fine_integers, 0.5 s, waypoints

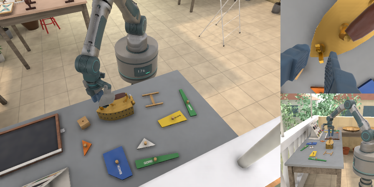R 512 -349 142, 0 0 -100, 81 59 0, 29. Base. Camera 1075 -297 793, -64 18 -75, 32 95 -4
51169,-34862,14202,-14207,-27985,-22,2884,0,0,0

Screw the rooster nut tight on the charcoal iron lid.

49651,-34356,14202,3869,-31162,-71,2884,13,-3,1
